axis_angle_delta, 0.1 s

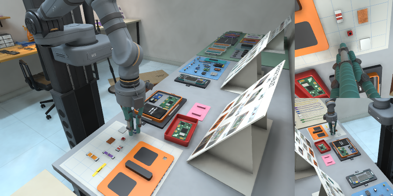R 468 -150 36, 0 0 -100, -87 -50 0, 19. Base. Camera 800 -538 488, -48 71 -52, 83 55 -2

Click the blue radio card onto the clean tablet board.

position: 0.0 0.0 0.0; rotation: -0.05 0.98 0.20 0.1; gripper: 0.0
